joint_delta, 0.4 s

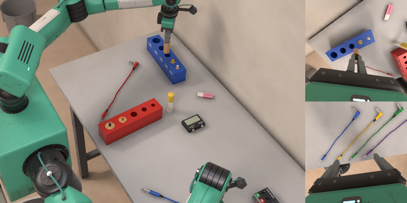R joints 104 88 -92 120 -84 100 -148, 426 -474 965, 0 0 -100, 0 -100 0, 110. L joints 94 31 -83 63 90 -99 -8, 744 265 973, -2 -2 -100, -64 -77 2, 9. Torso joints 540. Base. Camera -82 -957 2205, 36 57 -74, 87 -50 4

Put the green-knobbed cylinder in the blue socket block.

L485488497454484519466491
